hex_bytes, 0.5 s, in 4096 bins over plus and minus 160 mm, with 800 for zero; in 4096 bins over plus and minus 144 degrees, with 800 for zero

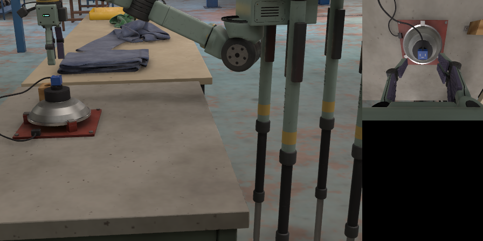R -366 278 1345, 0 100 0, -7 0 100, 70. Base. Camera 484, -1 33 94, 100 2 0

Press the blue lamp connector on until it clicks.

8008007848008008006A3800800800
